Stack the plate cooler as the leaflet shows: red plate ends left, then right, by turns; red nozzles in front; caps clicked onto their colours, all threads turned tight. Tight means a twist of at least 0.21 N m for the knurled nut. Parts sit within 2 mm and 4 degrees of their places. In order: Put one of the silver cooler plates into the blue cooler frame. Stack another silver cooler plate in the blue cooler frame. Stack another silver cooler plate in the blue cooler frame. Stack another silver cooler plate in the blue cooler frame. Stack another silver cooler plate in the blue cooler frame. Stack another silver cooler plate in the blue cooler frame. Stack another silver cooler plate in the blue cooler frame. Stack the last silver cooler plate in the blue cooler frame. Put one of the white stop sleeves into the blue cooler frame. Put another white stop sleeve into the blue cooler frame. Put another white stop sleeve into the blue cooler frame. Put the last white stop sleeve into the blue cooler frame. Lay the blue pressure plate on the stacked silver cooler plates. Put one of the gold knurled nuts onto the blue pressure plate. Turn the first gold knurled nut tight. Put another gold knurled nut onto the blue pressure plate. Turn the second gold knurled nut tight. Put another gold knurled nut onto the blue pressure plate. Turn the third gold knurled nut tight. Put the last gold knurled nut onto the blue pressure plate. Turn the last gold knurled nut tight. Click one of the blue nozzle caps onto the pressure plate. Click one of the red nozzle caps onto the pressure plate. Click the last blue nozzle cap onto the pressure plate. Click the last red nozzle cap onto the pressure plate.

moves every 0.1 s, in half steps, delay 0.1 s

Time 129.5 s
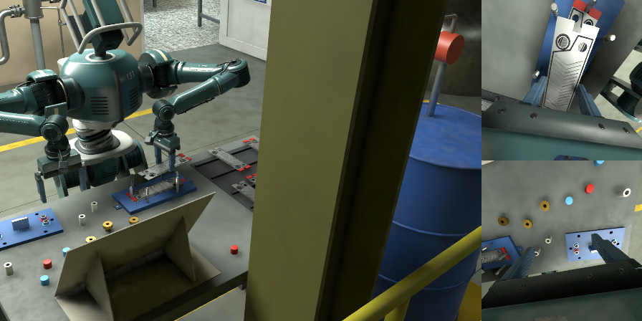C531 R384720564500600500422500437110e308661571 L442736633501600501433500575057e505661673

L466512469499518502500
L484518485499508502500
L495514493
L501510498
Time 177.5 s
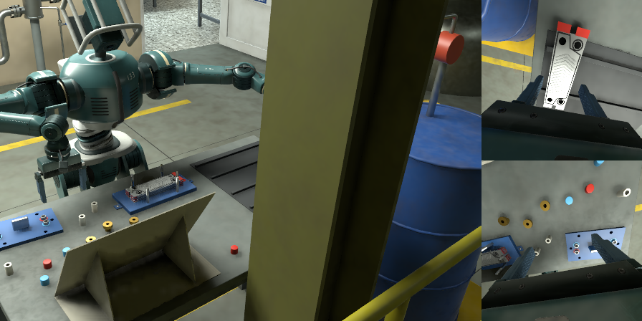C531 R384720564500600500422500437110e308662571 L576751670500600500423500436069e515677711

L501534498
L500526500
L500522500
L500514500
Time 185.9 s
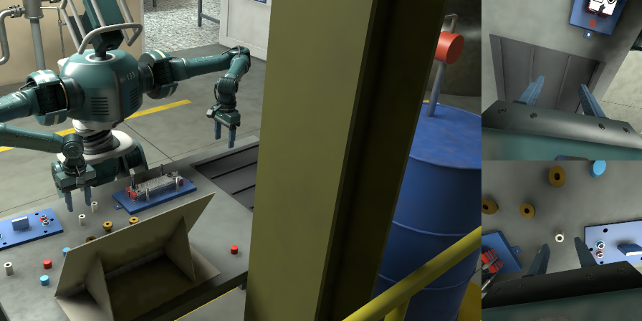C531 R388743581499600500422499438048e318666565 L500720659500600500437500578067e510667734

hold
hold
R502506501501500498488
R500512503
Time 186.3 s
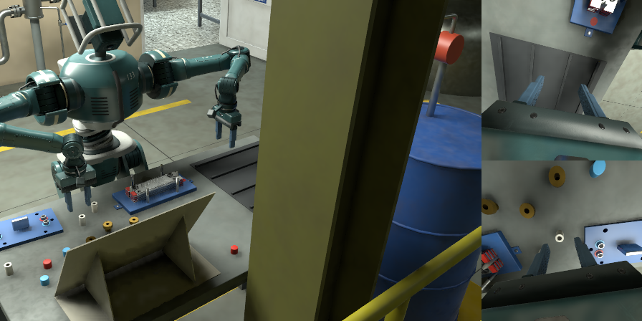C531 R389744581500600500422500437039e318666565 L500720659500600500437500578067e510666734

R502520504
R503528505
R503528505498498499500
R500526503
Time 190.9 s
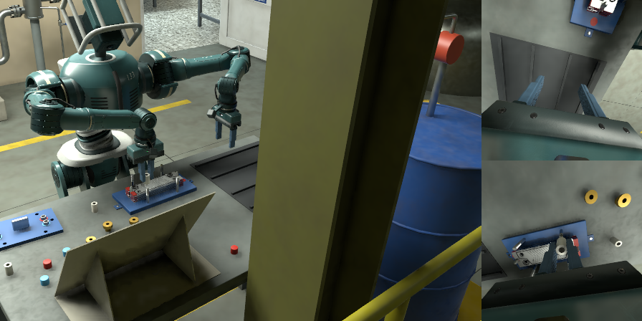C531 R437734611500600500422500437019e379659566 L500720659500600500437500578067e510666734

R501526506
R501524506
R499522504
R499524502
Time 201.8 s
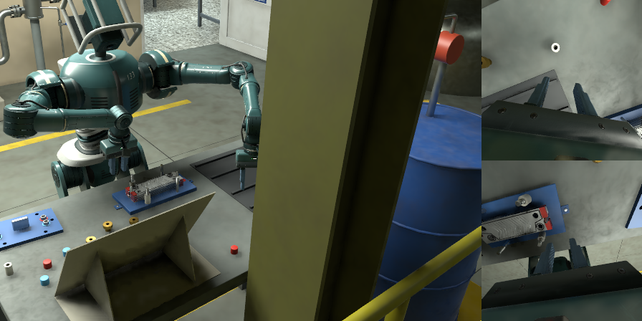C531 R407728608490599513422500437030e354659560 L528738599504598479403499476047e511669685

R434480382491500492500e356506506 L537524427489460494500
R436478383491500492500 L525520453493474496500
R436478383488500493500 L515518479497486497500
R437480384487500494500 L505514494
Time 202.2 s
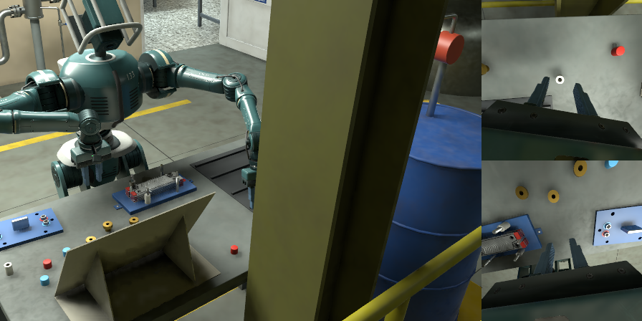C531 R393723582497600505422501437030e323662564 L532742590510597477408500460047e507673674

R446482399489500494500 L503510500
R456486421493500496500
R472492446494500498500 L500502500
R486496470
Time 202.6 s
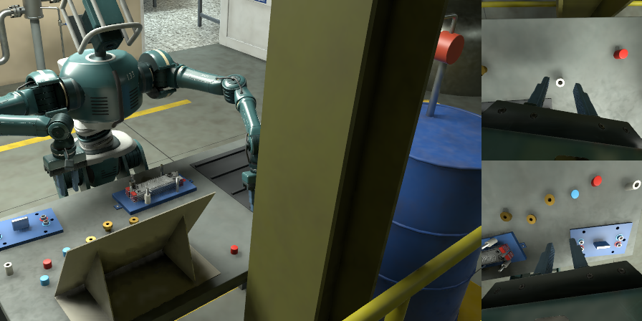C531 R385721567500600501422501437030e309666569 L532743590510597477408500460047e507674674

R494498488
hold
hold
hold
L500504500498500499488
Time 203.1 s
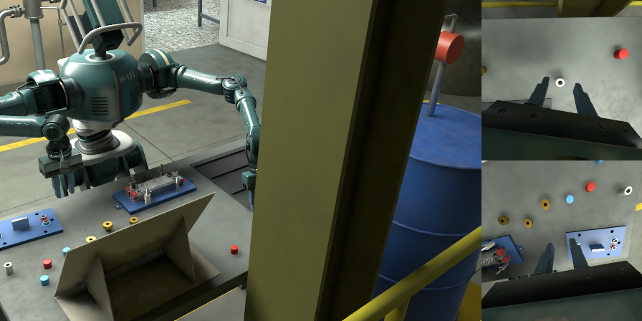C531 R385721566500600500422500437030e309667570 L532743590510597477408500460047e507674674

L499510502
L499518504
L499524504
L500526503
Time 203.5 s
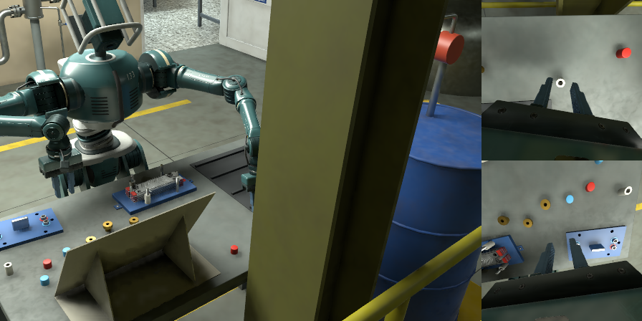C531 R385721566500600500422500437030e309667570 L532747591510597476408500460035e507675674

L500526500
L500530500
L500534500
L500530500
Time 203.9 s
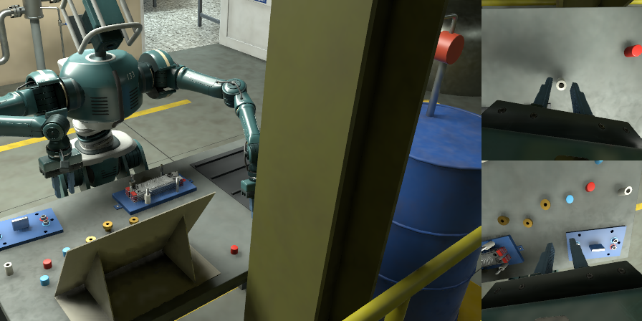C531 R385721566500600500422500437030e309667570 L532753591510597476408500460035e507679673

L500520500
L500510500
hold
hold
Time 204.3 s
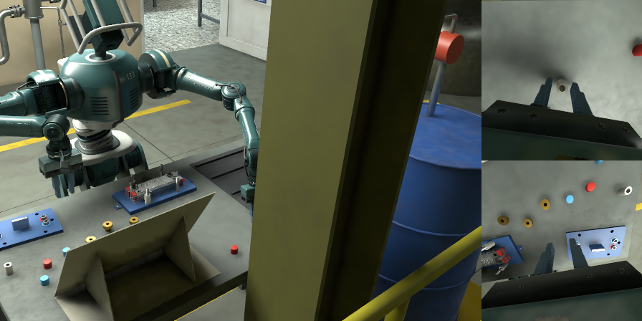C531 R385721566500600500422500437030e309667570 L532756591510597476408500460035e506680673

L498500499498500499479
hold
hold
hold
hold
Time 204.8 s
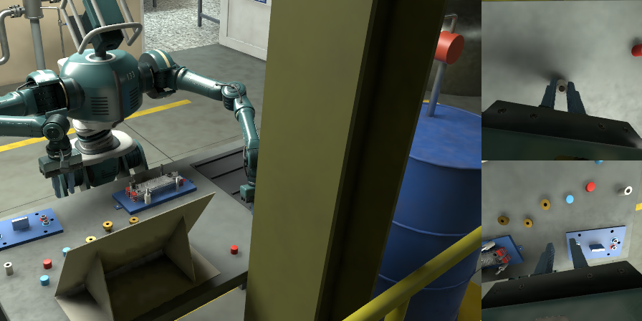C531 R385721566500600500422500437030e309667570 L532756591511596476408500460019e506680673

hold
L502498501
L500484500
L499468502
L493448505
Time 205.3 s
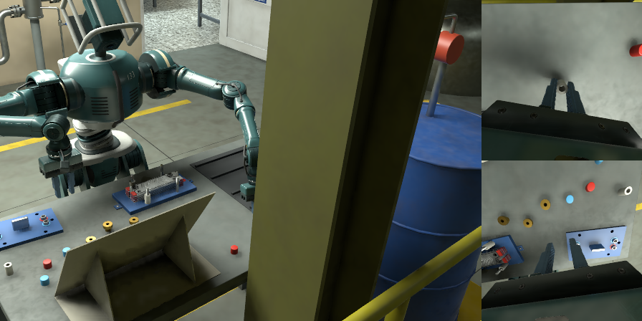C531 R385721566500600500422500437030e309667570 L532752591511596476408500460019e507678674

L485436509502498501500
L461448520502496501500
L434466534500492500500e514456543
L410474548500490500500e514454550
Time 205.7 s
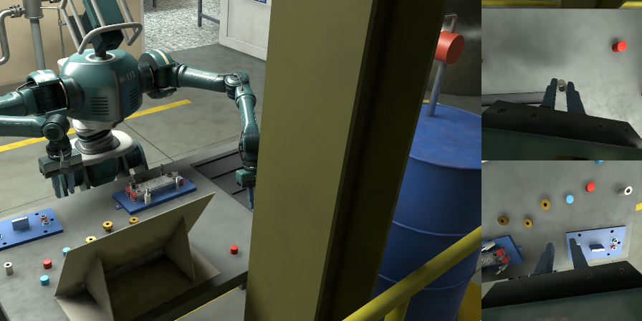C531 R385721566500600500422500437030e309667570 L523742595512596476410501457019e510669681

L391476558500490503500e510458547
L383478562500488503500
L381478563502486501500
L381476563502488501500
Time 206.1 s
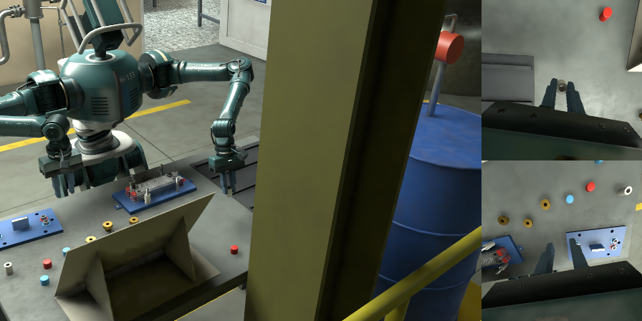C531 R385721566500600500422500437030e309667570 L495736610514596477415500448019e511661690

L383476562502488501500e493468505
L381476560502488501500e491468492
L383478562502488501500e487472481
Re500494500 L396482555502488501500e486476473
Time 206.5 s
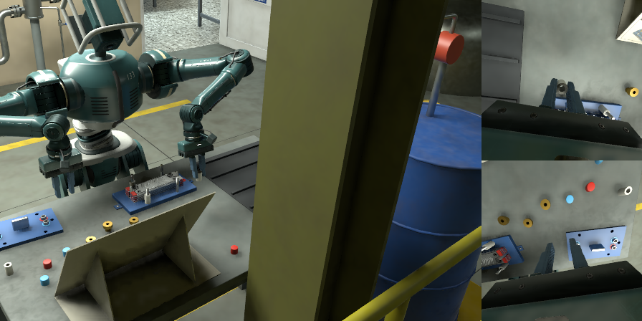C531 R385721566500600500422500437030e309667570 L473731622515596478419500442019e509654690

L419488542502490501500e484480469
L446498528
L467506515500498500500
L486510504
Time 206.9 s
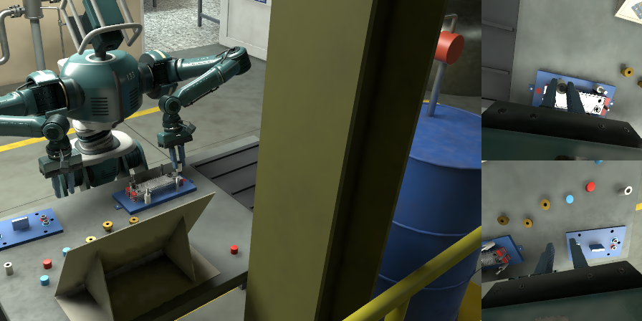C531 R385721566500600500422500437030e309666570 L460730629517596479422500438019e507652684

L496510502
L500506500
hold
hold
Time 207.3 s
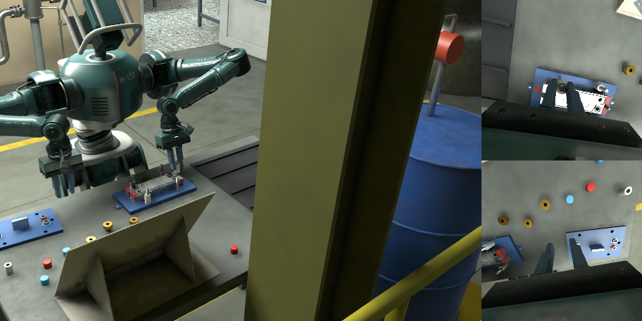C531 R385721566500600500422500437030e309666570 L460731629516596479422500438019e507652683

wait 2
L500506500
L499514502502500501500
L500520503
L500524503
L499522502
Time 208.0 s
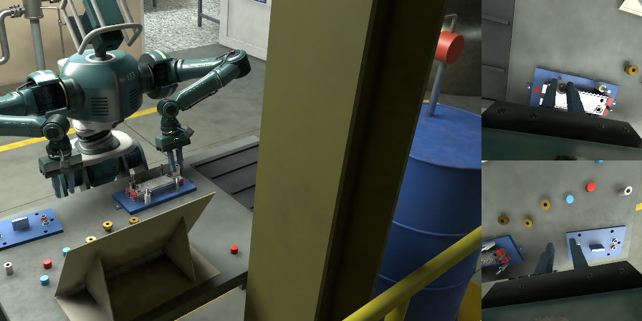C531 R385721566500600500422500437030e309666570 L460735629516597480422500438019e507655682

L499520502
L500524500
L500534500
L501552498e498526480
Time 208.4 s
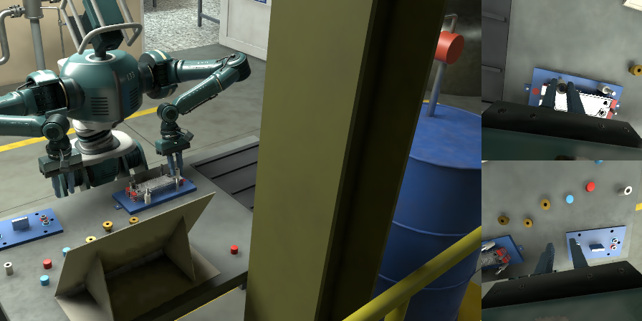C531 R384720566500600500422500437030e309666570 L459739630517596479422500438019e507658681

L503562500
L501568498
L499548502
L499526502
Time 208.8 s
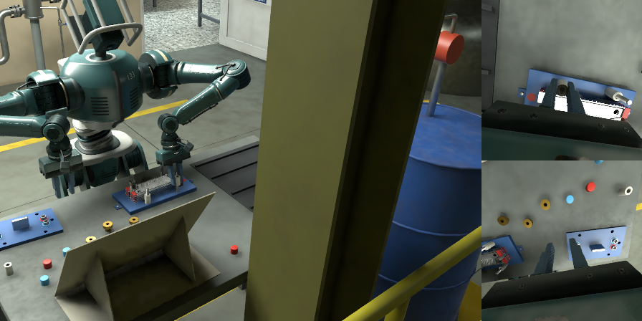C531 R385721566500600500422500437030e309666570 L460750629516597479422500438019e508664677

L499514502
hold
hold
hold
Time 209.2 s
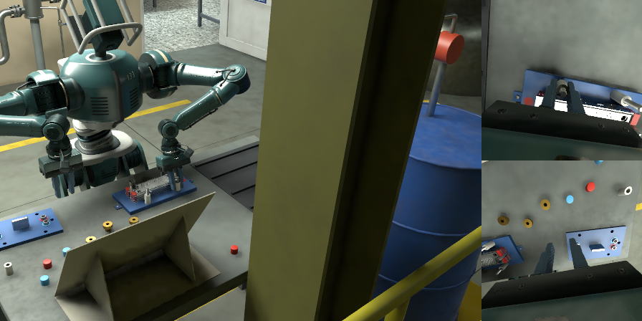C531 R385721566500600500422500437030e309666570 L460753629516597480422500438019e508666677

L499490502
L499478502
L499462502
L499452502e495464509
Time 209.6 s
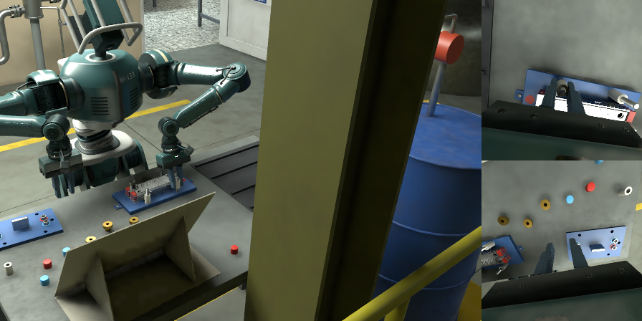C531 R385721566500600500422500437030e309666570 L460747629516597480422499438019e508663678

L499446502
L498444499
L498448499
L500452500
